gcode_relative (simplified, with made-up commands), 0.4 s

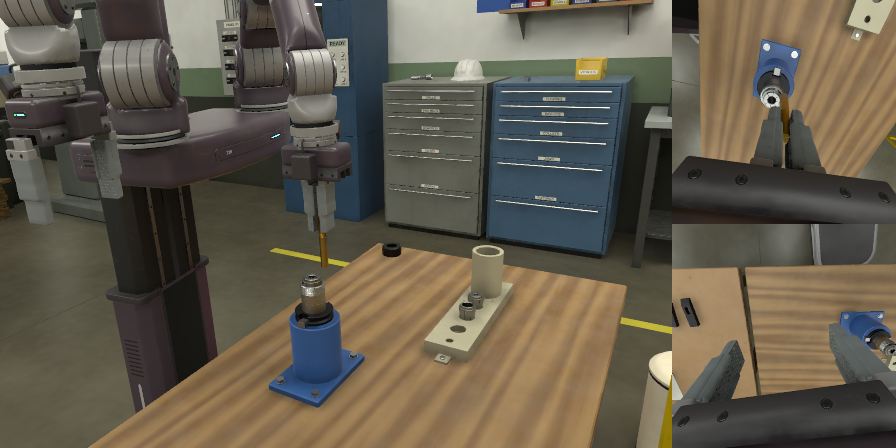R 166 -444 374, 0 1 -100, 0 100 1, 94. L 359 -178 274, 2 0 -100, 99 -10 2, 11. Base. Camera 693 -882 538, -38 87 -32, 92 39 -5

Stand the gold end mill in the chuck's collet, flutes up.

T1 G91 G1 X-0.3 Y0.1 Z0.1
T2 G91 G1 X-13.8 Y-10.3 Z-7.8 A0.0 B0.0 C0.0 S0.0
